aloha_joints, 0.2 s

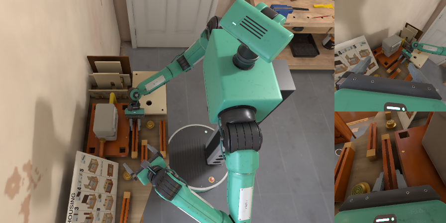R joints 14 19 -38 87 -111 63 -68, 489 -4 24, 0 77 -64, 100 0 -1, 32. L joints -9 47 16 140 -102 67 -17, 442 262 371, 55 -65 -53, -77 -64 0, 110. Torso joints 859. Base. Camera 372 506 1283, -6 -44 -90, -100 3 5
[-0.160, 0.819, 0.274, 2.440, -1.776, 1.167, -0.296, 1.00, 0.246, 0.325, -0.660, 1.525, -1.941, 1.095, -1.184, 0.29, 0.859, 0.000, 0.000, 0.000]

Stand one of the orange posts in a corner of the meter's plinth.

[-0.160, 0.819, 0.274, 2.440, -1.776, 1.167, -0.296, 1.00, 0.247, 0.325, -0.660, 1.525, -1.941, 1.096, -1.183, 0.00, 0.859, 0.000, 0.000, 0.000]
